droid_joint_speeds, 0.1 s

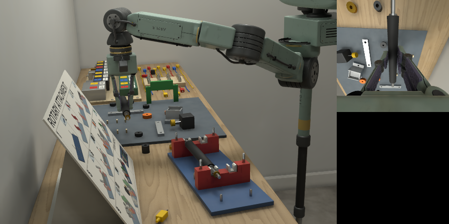R joints -39 113 87 71 70 100 -116, 818 14 117, 1 0 -100, 99 -13 1, 21. Torso joints 590. Base. Camera 1058 1336 483, -26 -92 -29, -96 29 -5

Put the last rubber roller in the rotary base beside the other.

[-0.66, 0.02, -0.14, 0.49, -0.06, -0.06, 0.09, 0.91, 0.000, 0.000, 0.000, 0.00]
